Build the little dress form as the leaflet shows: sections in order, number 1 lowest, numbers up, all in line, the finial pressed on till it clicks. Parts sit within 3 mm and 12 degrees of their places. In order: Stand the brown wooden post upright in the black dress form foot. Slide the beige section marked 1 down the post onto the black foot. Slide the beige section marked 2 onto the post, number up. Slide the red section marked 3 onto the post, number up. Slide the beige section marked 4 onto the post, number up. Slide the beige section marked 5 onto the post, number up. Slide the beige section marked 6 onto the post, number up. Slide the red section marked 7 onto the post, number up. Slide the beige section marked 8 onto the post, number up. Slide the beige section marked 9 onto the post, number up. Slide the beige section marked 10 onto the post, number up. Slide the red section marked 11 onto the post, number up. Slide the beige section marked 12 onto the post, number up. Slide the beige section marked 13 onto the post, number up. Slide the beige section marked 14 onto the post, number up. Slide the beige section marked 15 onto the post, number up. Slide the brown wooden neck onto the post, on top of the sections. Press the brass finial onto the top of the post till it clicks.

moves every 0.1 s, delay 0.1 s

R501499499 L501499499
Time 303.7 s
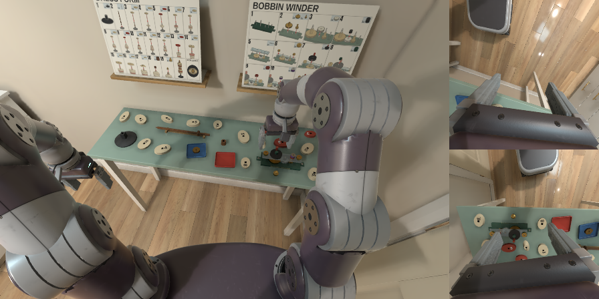C551 R545636366500600501400500496094e545545305 L391641327500600500400500496094e427541285

B501502499
B504507498
B508514496
B511522494
B515529492
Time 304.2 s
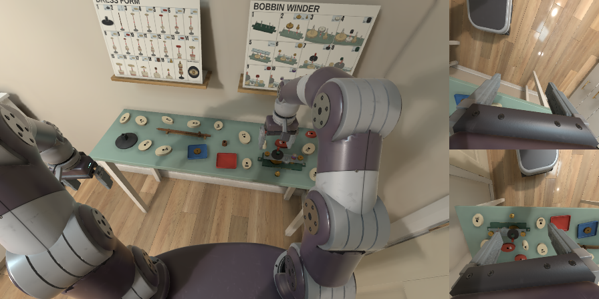C551 R544636366500600501400500496094e543545305 L391641327499600500400499496094e426541286

B518535491
B521541489
B524546487
B527550486
B529554485
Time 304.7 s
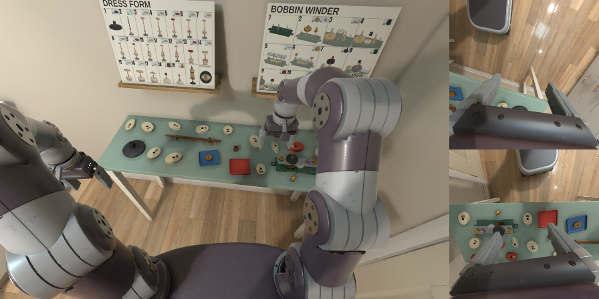C551 R545636366500600501400500496094e544545306 L391641327499600500400499496094e427541286

B531557484
B532560483
B532561483
B532561483
B532561483
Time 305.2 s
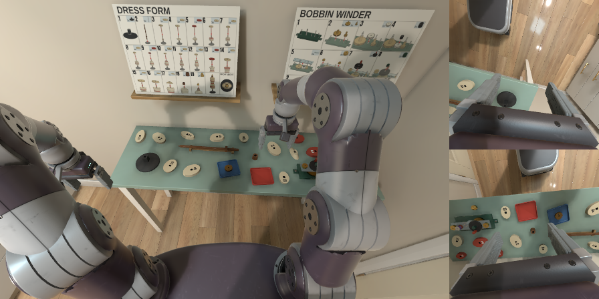C551 R545636366500600501400500496094e545545305 L391641327500600500400500496094e428541285

B532560484
B531558484
B529555485
B527551486
B525547487
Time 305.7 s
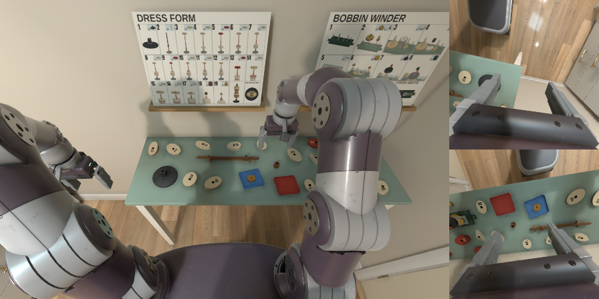C551 R545636366500600501400500496094e545545305 L392642327500600500400500496094e428541285

B522541488
B519535490
B515530492
B512523494
R501499498 B508516496
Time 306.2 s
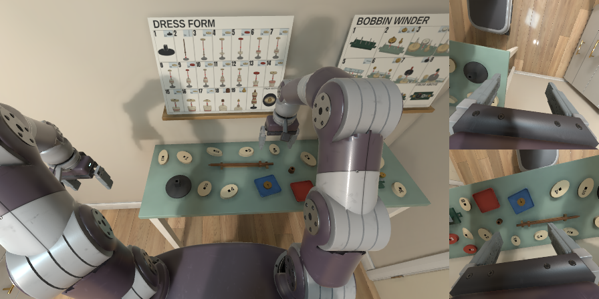C551 R545636366500600501400500496094e547545304 L392642327500600500400500496094e430541284

B505509497
hold
hold
hold
hold
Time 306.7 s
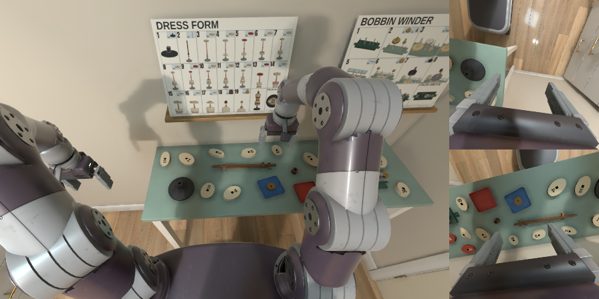C551 R545636366500600501400500496094e544545305 L391641327499600500400499496094e427541285

hold
hold
hold
hold
R506505499503501501460
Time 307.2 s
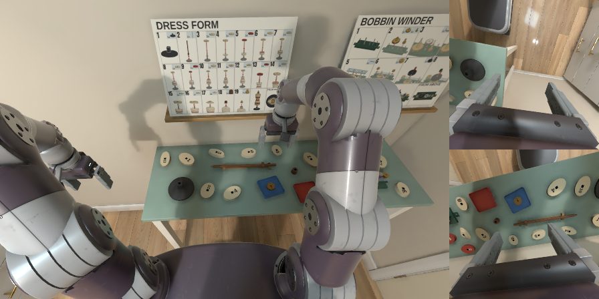C551 R545636366500600501400500496094e545545305 L391641327500600500400500496094e427541285

R511512502506503501460
R514521508509504501460
R514528514513505501479
R513531516516507502500
R511530516518507502500
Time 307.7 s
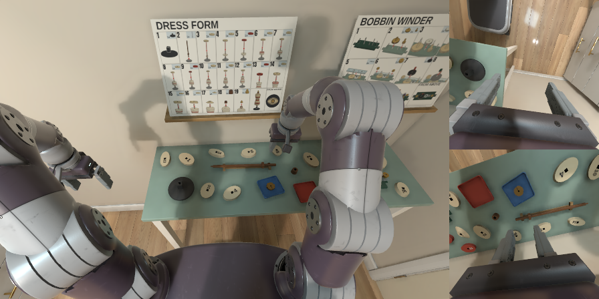C551 R551648372498598520400497504040e548548307 L391641327500600500400500496094e427541285

R509527514518508500500
R506523511518508499500
R501519509518509498500
R496515507517510497500
R491512505515510496500
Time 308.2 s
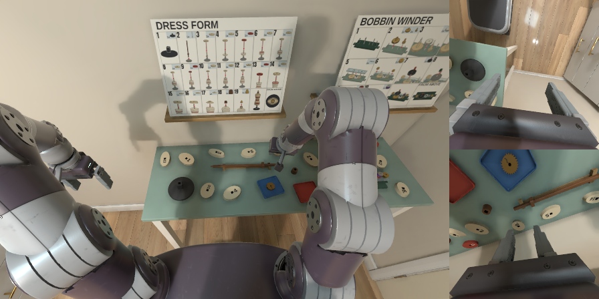C551 R553661379506586550402495519040e547553312 L391641327500600500400500496094e427541285

R489510503514511494500
R485508499511513492500
R483506496508514491500
R482505494506515491500
R482505493504516492500
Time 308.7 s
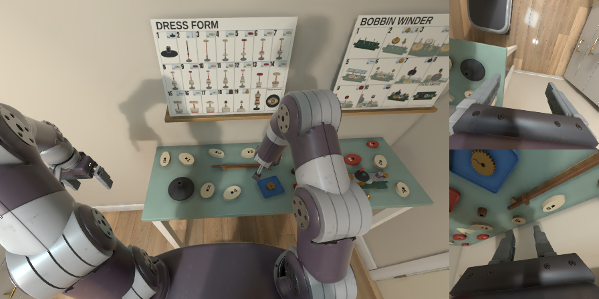C551 R545666378531573560410503543040e532559318 L391641327499600500400499496094e428541285

R483506493502517494500
R484506494502518496500
R486507496501519497500
R488509497500519499500
R491510499501519501500
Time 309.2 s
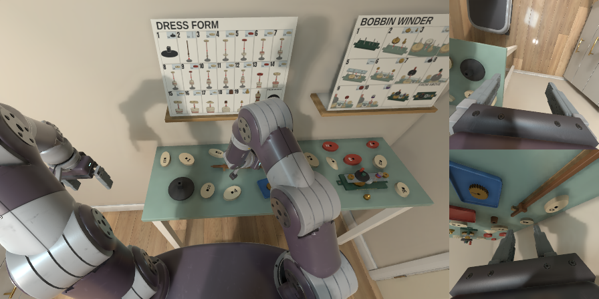C551 R536670376556569546431508572040e517568322 L391641327500600500400500496094e428541285

R494510501501518502500
R497510503501518502500
R499511505502518502500
R502512506502518503500
R504512506501518503500
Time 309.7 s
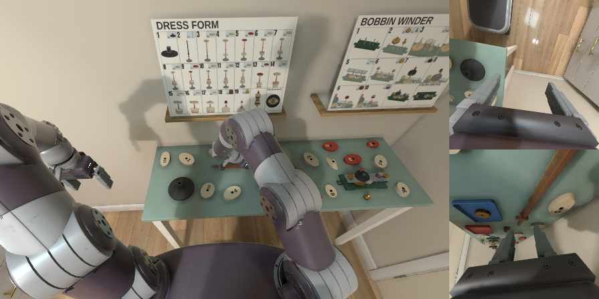C551 R534676378566571526460504592040e513579328 L392641327500600500400500496094e428541285

R506512506502518503500
R507512506502518503500
R508512505502517504500
R507512504502515504500
R506509502501511502500
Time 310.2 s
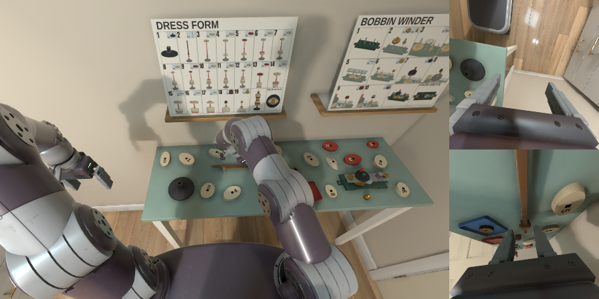C551 R537683381567574506490501599040e515588333 L392641327500600500400500496094e428541285

R504505501500507501500
hold
R502500499501500501500
R501499499
hold
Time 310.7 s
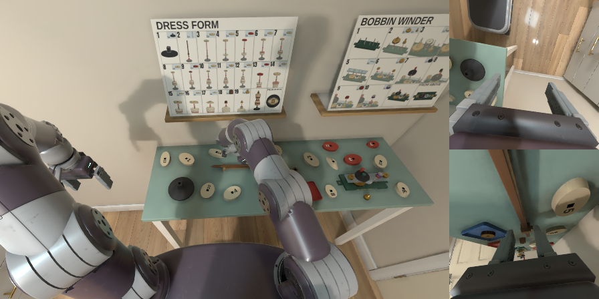C551 R538685382565576501499500600040e517593335 L391641327500600500400500496094e428541285

hold
hold
R502499499
hold
hold
R501499499
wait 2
R500502499
R500505499
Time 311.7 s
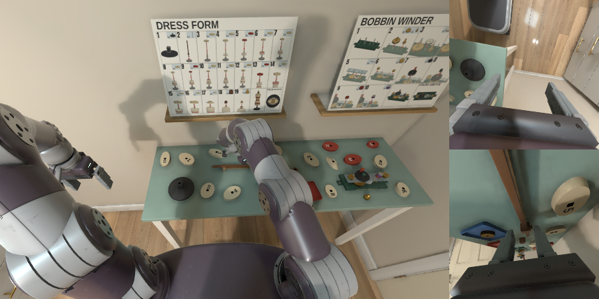C551 R538685382565576501499500600040e517593335 L391641327500600500400500496094e428541285

R499509500
R498512501500499500500
R499511500
R500507500
R500503499
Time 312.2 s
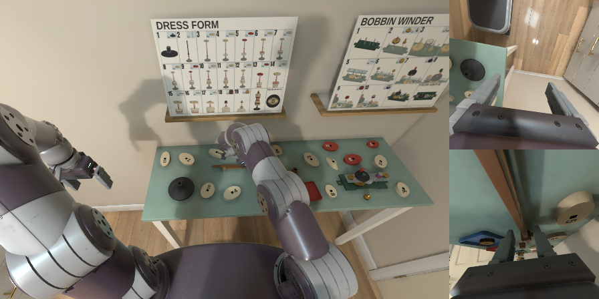C551 R538691382566575501498500600040e516598336 L391641327500600500400500496094e428541285

hold
hold
hold
R501499500500500500460
hold
R501500499
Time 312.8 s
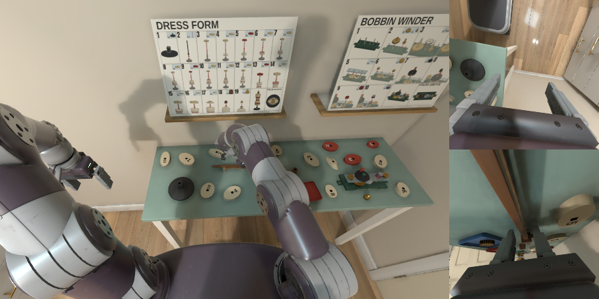C551 R537691382566576501498500600022e516598336 L391641327500600500400500496094e428541285

hold
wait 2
R501496499
R501492499
R500487498500499500500
R500483497500497500500
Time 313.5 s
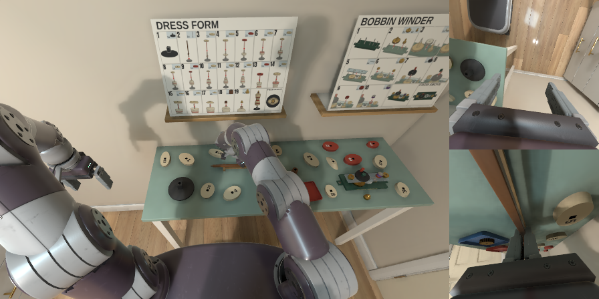C551 R537689382566576502497500600009e516595335 L391641327500600500400500496094e428541285

R499479495500493500500
R497479492500490499500
R496481489500487499500
R495484488500484499500
R494486488500482499500
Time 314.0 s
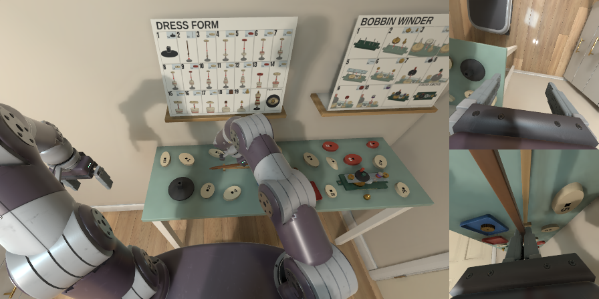C551 R536679378565575515478500598009e515580329 L391641327500600500400500496094e428541285

R493487488500482500500
R494488488499482500500
R494489488500482499500
R493490489500482499500
R493490490500482500500
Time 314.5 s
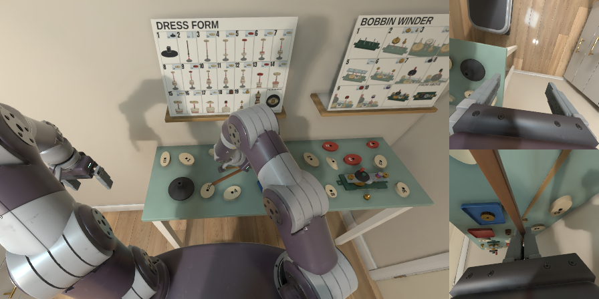C551 R531672372557573537445500584009e513569320 L391641327500600500400500496094e428541285

R493490490500482500500
R493491490500482499500
R493493491500482499500
R493494491499482498500
R494494492499482498500
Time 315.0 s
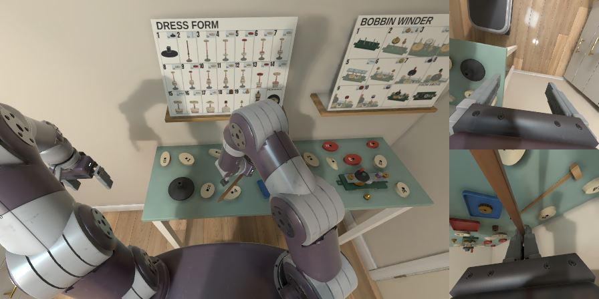C551 R527668368541573555419501559009e515561313 L391641327500600500400500496094e428541285

R494495493499482497500
R495496493498482496500
R495496494498482496500
R495496494499482496500
R495496494499482495500
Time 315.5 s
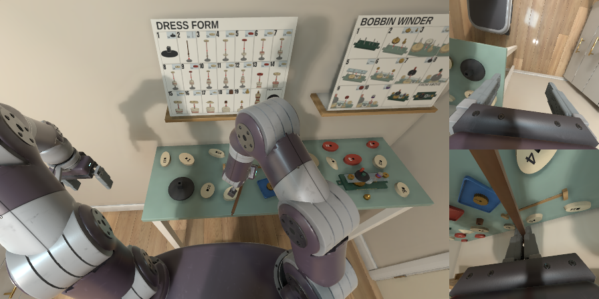C551 R523666364525572565404509527009e518558309 L391641327500600500400500496094e428541285

R495496494499482495500
R494496494499483495500
R494497494499483495500
R494497494500482495500
R494497494500482496500
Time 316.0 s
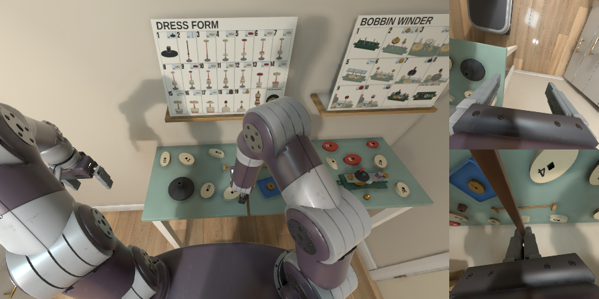C551 R519664362510571570402520494009e521556307 L391641327500600500400500496094e428541285

R495498494500482496500
R495497494501482495500
R494497493501482495500
R494497494501482495500
R494498494501482495500
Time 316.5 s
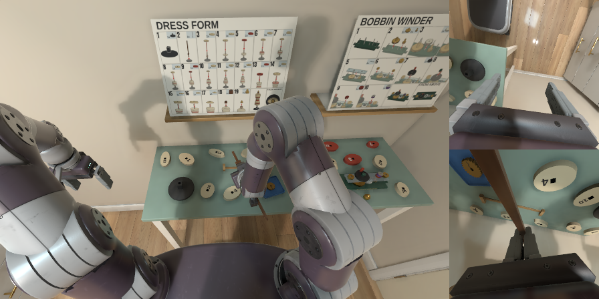C551 R515663358492570571413529461009e525554306 L391641327500600500400500496094e428541285

R494498494501482496500
R494498494501482496500
R494498494502482496500
R494498494503482496500
R494498494503482496500
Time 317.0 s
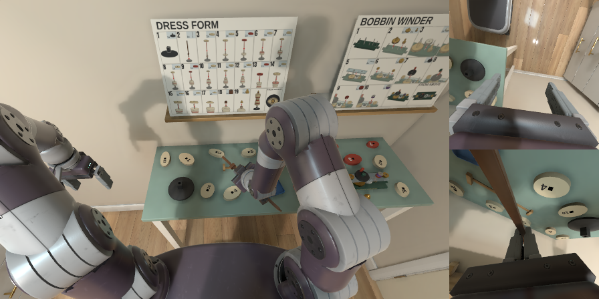C551 R511662356475570567434538435009e530554307 L391641327500600500400500496094e428541285

R495499494502483496500
R495499494503483496500
R494498494503482496500
R494498494503482496500
R494498494504482497500
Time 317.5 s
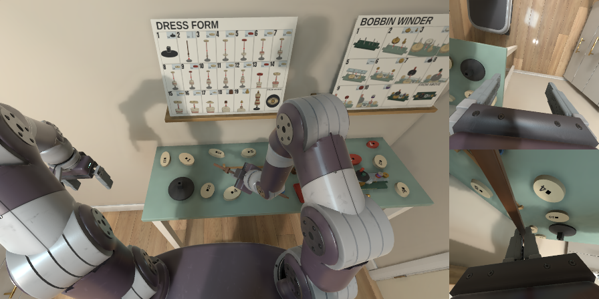C551 R508662353459569560463547420009e535554308 L391641327500600500400500496094e428541285

R494499494504482497500
R495499494504483497500
R498499496502490498500
hold
hold
